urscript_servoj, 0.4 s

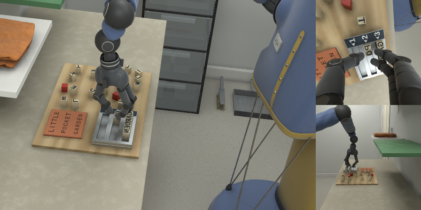R joints 114 17 -114 101 -69 26 27, 714 18 76, -12 3 -99, -82 56 12, 21, tips 0 -22 176, 15 25 178, -15 17 176. Torso joints 545. Base. Camera 955 1358 1148, -22 -76 -61, -97 21 9
servoj([1.9914, 0.3026, -1.9906, 1.7698, -1.1964, 0.4573, 0.4706])
rq_move(220)
set_thumb([0.000, -0.022, 0.176])
set_index([0.015, 0.025, 0.178])
set_middle([-0.015, 0.017, 0.176])
set_torso([0.545])
set_base([0.000, 0.000, 0.0000])

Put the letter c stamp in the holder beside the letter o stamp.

servoj([2.0443, 0.3234, -2.0389, 1.7896, -1.1707, 0.4695, 0.0853])
rq_move(217)
set_thumb([0.000, -0.023, 0.176])
set_index([0.015, 0.023, 0.178])
set_middle([-0.015, 0.022, 0.178])
set_torso([0.544])
set_base([0.000, 0.000, 0.0001])
